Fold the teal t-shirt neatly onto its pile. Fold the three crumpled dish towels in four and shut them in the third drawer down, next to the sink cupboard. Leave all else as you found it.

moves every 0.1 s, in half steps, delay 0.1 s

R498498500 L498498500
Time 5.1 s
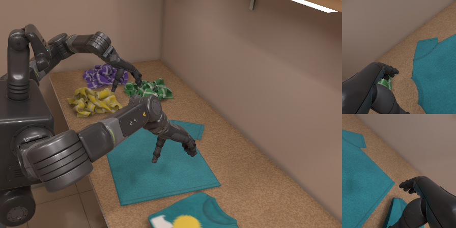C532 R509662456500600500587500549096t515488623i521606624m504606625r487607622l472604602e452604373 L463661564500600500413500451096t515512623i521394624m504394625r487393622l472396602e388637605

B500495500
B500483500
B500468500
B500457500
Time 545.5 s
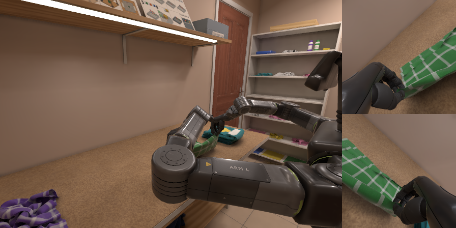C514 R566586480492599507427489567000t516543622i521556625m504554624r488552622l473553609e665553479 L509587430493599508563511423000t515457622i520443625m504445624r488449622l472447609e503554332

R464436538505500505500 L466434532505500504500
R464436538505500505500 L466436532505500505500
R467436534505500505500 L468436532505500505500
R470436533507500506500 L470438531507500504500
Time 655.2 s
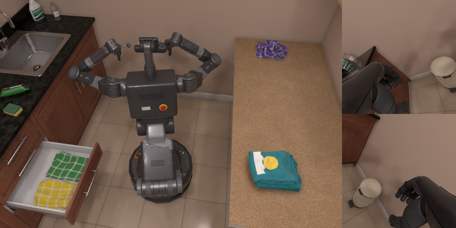C549 R490787642496599513471486595039t515520625i521574625m504574625r487574622l472577609e565787607 L403787635498599514511514402039t515480624i521426625m504426625r487426622l472423610e341781584

B523496419
B523496417
B523496417
B523496417
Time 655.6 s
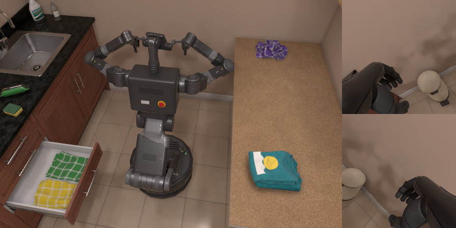C549 R520787642499599514495486599039t515520625i521574625m504574625r487574622l472577609e583787590 L433787656501599514487514402039t515480624i521426625m504426625r487426622l472423610e361781621

B523496419
B523496420
B522496423
B521496426
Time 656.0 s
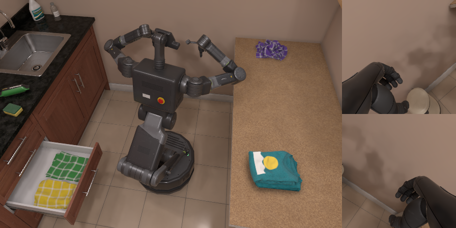C549 R549787635503599514519486597039t515520625i521574625m504574625r487574622l472577609e598786569 L468786670505599513463514408039t515480624i521426625m504426625r487426622l472423610e390781654

B519497431
B518497434
B517497440
B515498446
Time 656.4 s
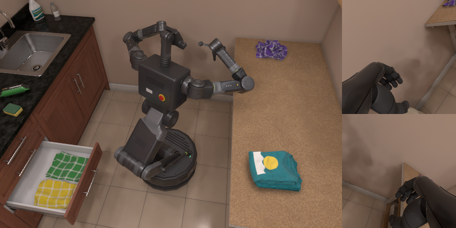C549 R572787623505599513540486591039t515520625i521574625m504574625r487574622l472577609e606786548 L501787674507599512445514418039t515480624i521426625m504426625r487426622l472423610e421781675

B513498453
B511498459
B509499467
B507499475
